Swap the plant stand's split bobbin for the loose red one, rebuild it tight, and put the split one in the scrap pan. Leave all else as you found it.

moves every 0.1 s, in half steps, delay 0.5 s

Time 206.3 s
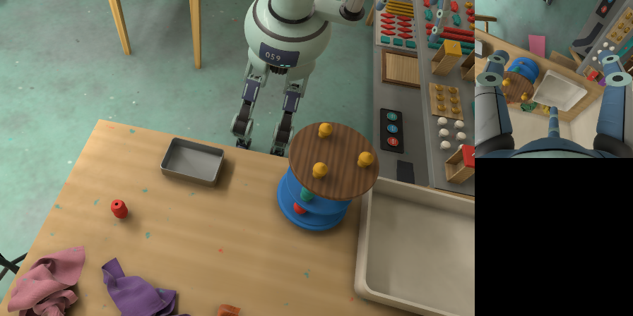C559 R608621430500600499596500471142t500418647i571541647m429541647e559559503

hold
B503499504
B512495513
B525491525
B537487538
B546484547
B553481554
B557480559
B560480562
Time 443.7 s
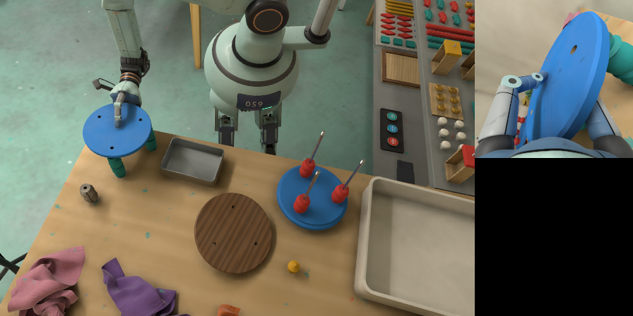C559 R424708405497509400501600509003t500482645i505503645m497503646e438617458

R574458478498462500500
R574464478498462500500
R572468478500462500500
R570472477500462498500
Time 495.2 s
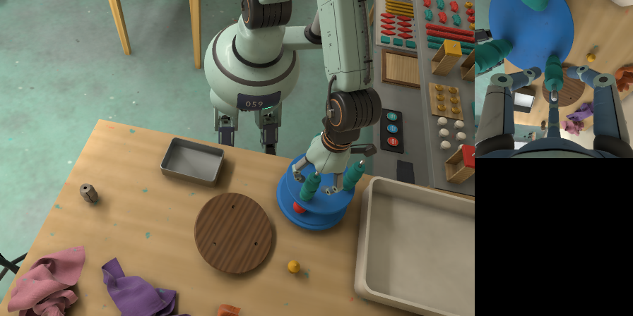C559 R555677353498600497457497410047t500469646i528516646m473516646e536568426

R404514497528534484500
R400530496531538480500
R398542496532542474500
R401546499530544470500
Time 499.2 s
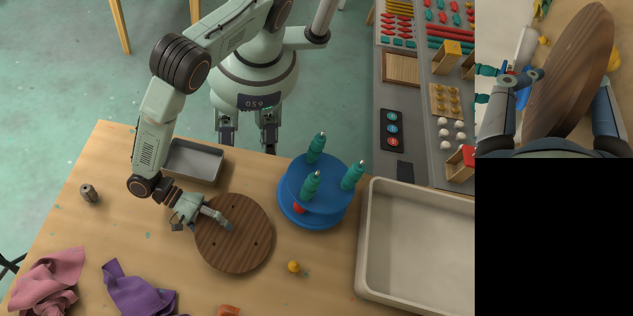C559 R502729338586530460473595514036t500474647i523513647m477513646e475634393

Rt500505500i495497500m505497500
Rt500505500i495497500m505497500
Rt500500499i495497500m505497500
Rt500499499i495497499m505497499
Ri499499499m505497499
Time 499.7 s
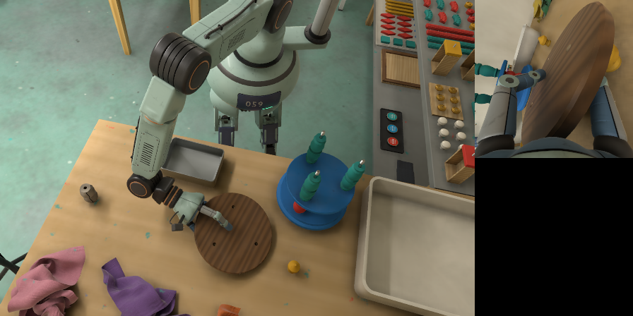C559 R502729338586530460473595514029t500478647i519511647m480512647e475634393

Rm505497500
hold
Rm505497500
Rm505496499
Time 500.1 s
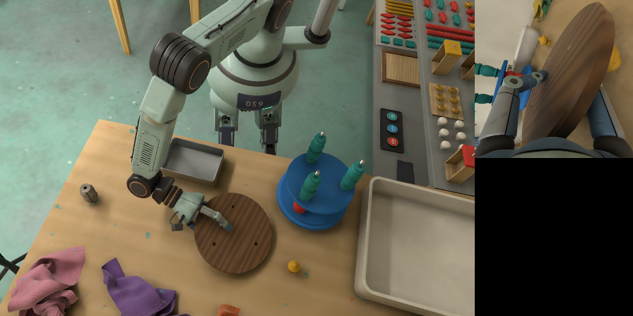C559 R502729338586530460473595514020t500480647i514508647m485509647e475634393

Rm506496499
Ri499499500m503497498
Rt500517492i479488487m522486483
Rt500533480i463479466m536477461
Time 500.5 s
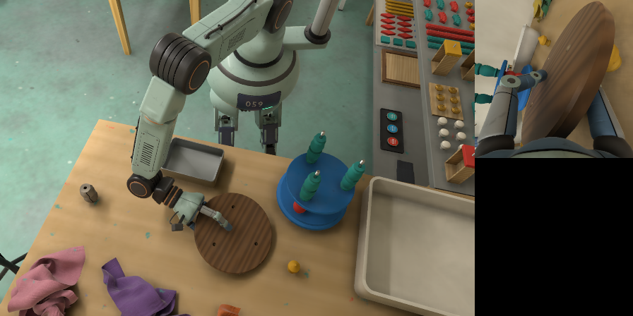C559 R502729338586530460473595514017t500479646i513508646m489507647e475634393

Rt500541468i460476450m539473444
Rt500539469m538474447
Ri461476452m539473446
hold
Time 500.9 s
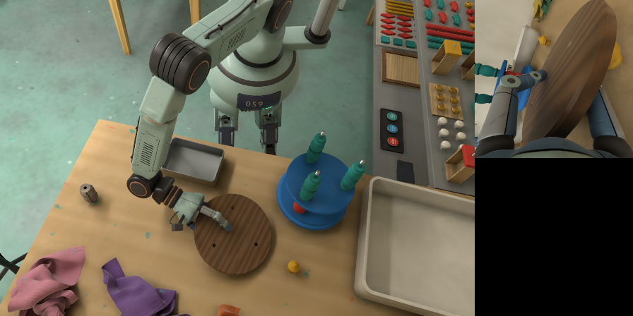C559 R502729338586530460473595514013t500479646i512507646m494506647e475634393

hold
hold
hold
R500478500
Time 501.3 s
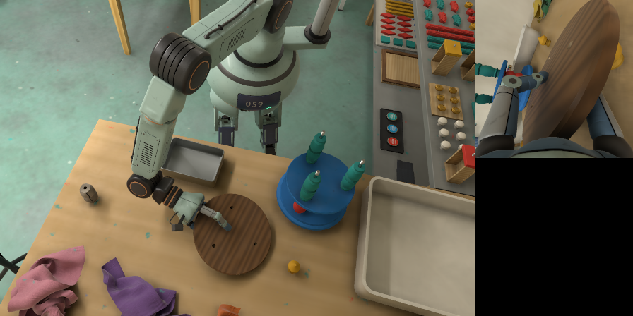C559 R502729338586530460473595514006t500483645i507506643m498506644e475634393

R500450500
R500424500t500537471
R502412500500498498500
R504400503499496494500
R509400505497496494500
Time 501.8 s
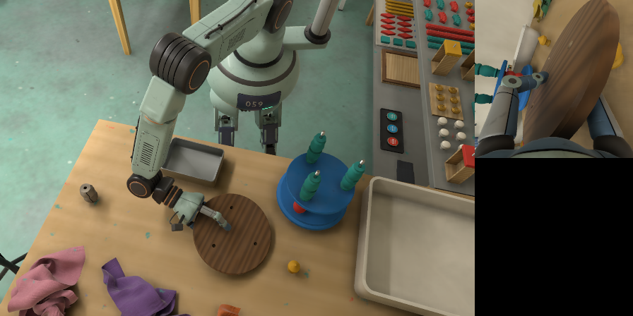C559 R502728338586531460473595514006t500483644i507506643m498506644e475632393

R515398506497496494500
R521398509497496492500
R526400514497496492500
R532404517497496492500
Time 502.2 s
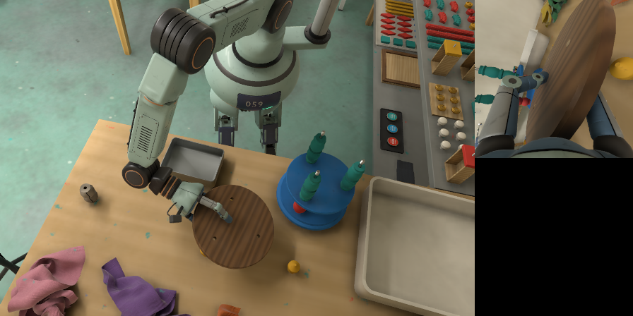C559 R503709338587529461474596513006t500483644i507506643m498506644e478617397

R540408520497494492500
R545412522497494492500
R553416525497494490500
R559424528497494490500
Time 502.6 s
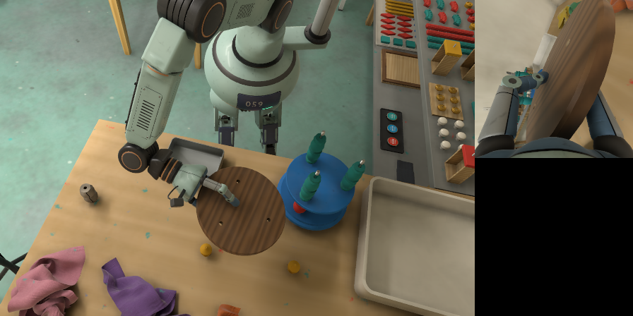C559 R506690340589525462477597511006t500483644i507506643m498506644e482605401

R566430531495496491500
R572436536495496491500
R577448541497494490500
R583462542497494490500
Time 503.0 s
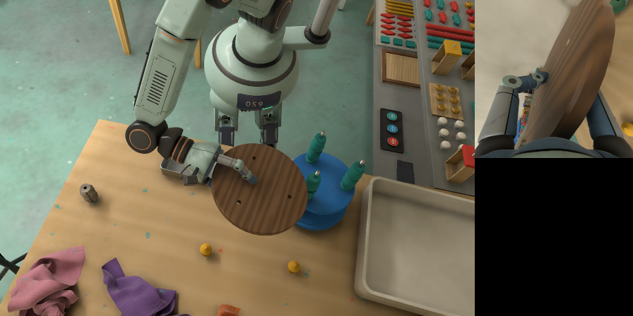C559 R517668345592519465483598509006t500483644i507506643m498506644e492588409

R587478542497494492500
R587498544497496494500
R583524544497496494500
R573546538497496494500
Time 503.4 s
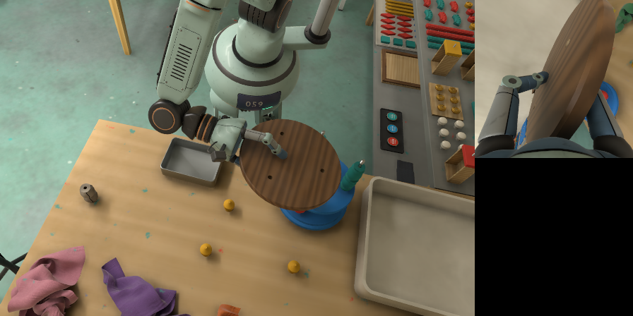C559 R533654353594512468489599506006t500483644i507506643m498506644e502577416

R553568525499496494500
R530576514499496494500
R513564508
R503542505
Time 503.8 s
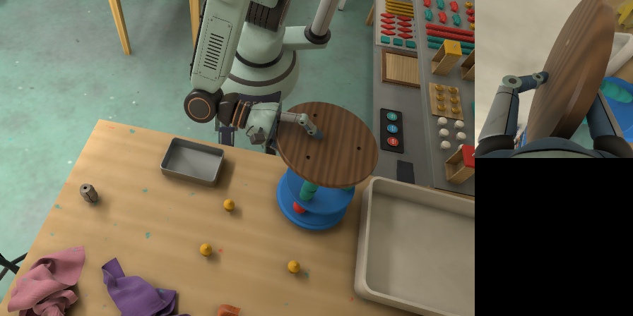C559 R552653363595506470494600503006t500483644i507506643m498506644e510573418

R500522502
hold
hold
hold
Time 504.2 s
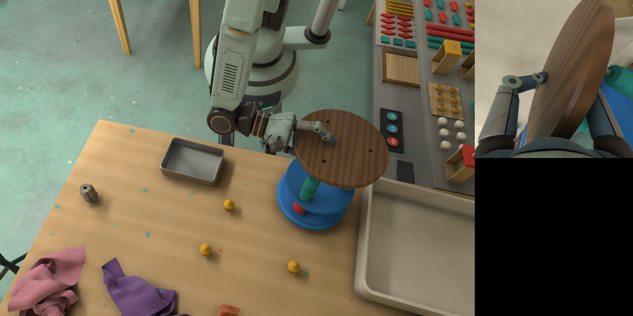C559 R560667366596502473498600502006t500483644i507506643m498506644e511581409

R500500502504500499500
R499500504506502497500
R497502504508502497500
hold
R500500502504500499500
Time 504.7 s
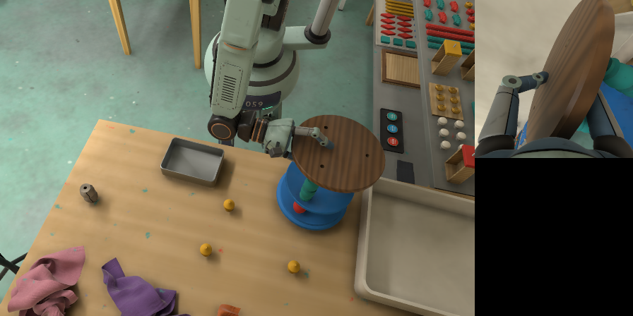C559 R560671367596502473498600502006t500483644i507506643m498506644e510586404

hold
hold
hold
R500500500
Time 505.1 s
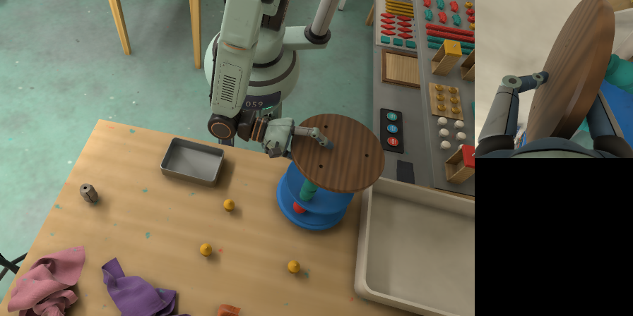C559 R560671367596502472499600507006t500483644i507506643m498506644e509586404

R500502500498500500500
R500504500
R500504502
R500506502
R500506500
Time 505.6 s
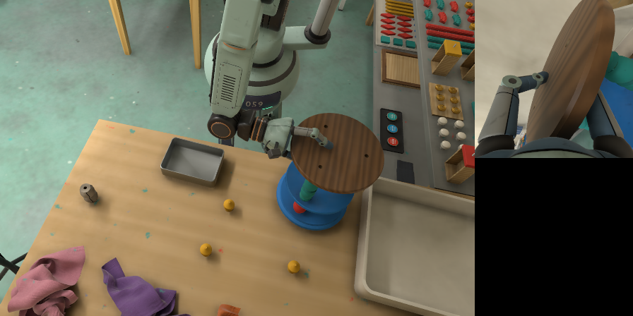C559 R560672367596503472500600508006t500483644i507506643m498506644e509586404

R500506500
R500506500
hold
hold
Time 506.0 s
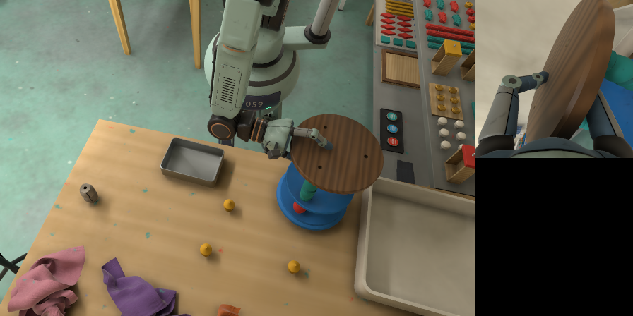C559 R560673368596502472500600508006t500483644i507506643m498506644e509587403

hold
R500508500
R498516500
R498518500
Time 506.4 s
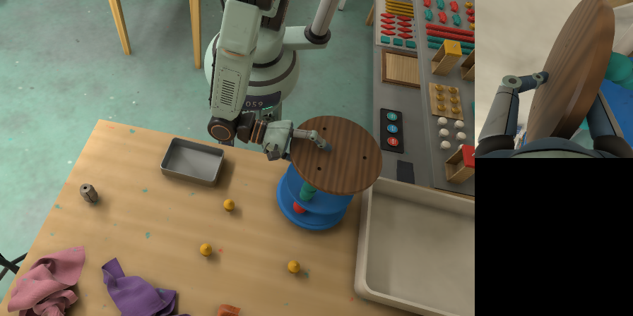C559 R560674367596502472500600507006t500483644i507506643m498506644e509588402

R500516500
R500518500
R500514500
hold
R500502502
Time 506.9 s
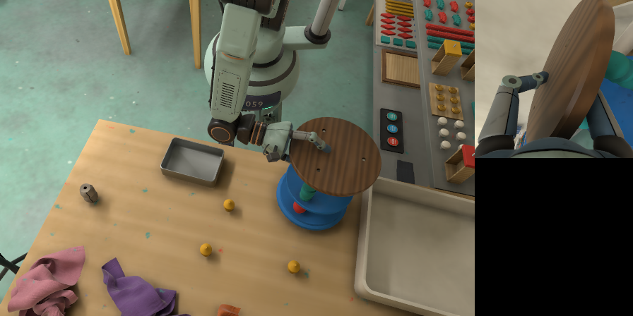C559 R560677367596502472500600508006t500483644i507506643m498506644e508590400

hold
hold
R500502500t500530480i467480467m533477463
Rt500511494i487492491m513490490
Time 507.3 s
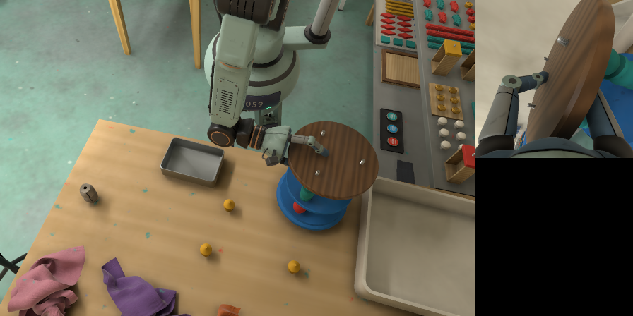C559 R560680367596502472500600508006t500483644i507506643m499506644e507593398

Rt500499500i501500500m499500500
Rt500497500i502502500m498502500
Rt500496500i503503500m496502500
Rt500492501i508504501m486506501
R496500499t500492501i509504502m485505501
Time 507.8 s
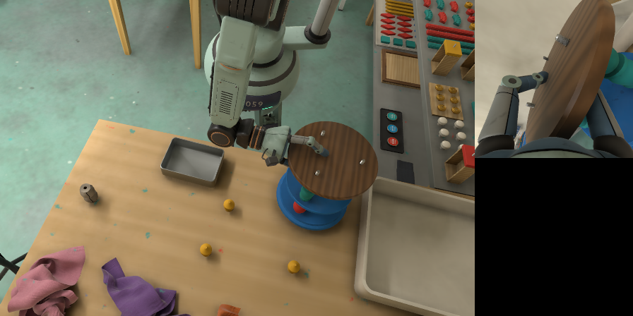C559 R560680368596502472500600507007t500482645i508506644m498506644e507593398

R494500501t500497501i508503502m487504501
R492500501t500503501m492501501
R494500501i503501501m494501502
R496500501t500502500m494500501
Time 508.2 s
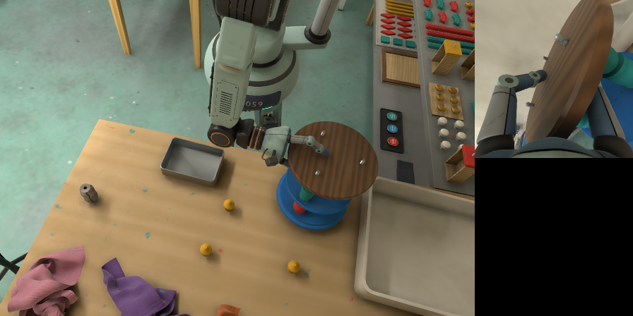C559 R560680368596502472500600507018t500476645i512509644m492509645e507594398

Rm494500501
hold
hold
R502500502494500501500t500494500i506503500m489504501
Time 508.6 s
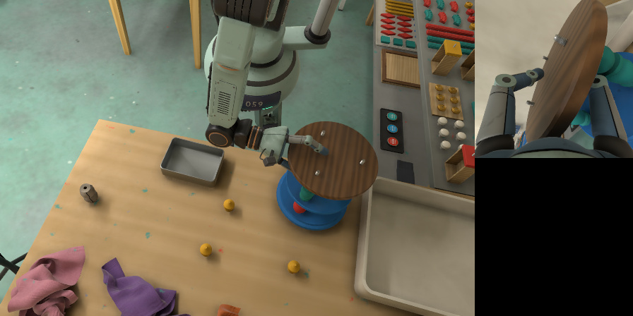C559 R559680368596502472500600507031t500474647i520512646m482512646e506594398

R497500504488500500500m487505501
R479502507490500501500t500495500i505503500m486506501
R460502515m487505501
R445500519
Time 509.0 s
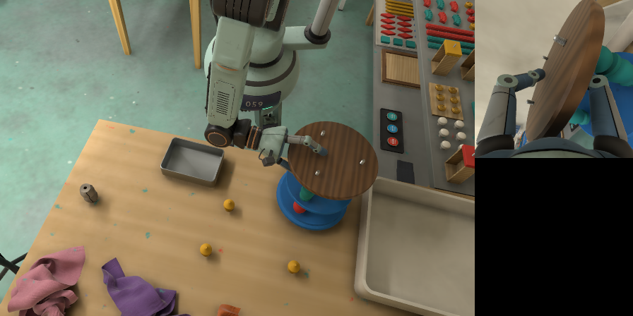C559 R558680368596502472500600507032t500475646i521512647m480512646e506594398

R437498520m501500500
R437500520m506499500
R435500519m507498500
R435500519
